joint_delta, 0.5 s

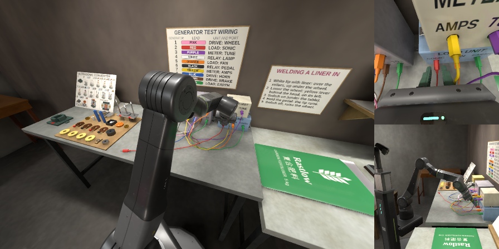R joints 74 37 67 13 40 -22, 221 -670 67, 31 -53 -79, -86 -50 0, 26. Torso joints 240. Base. Head -42 34. Camera -105 -62 500, 61 -55 -57, -67 -74 0

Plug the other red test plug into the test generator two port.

R509412502491588508500
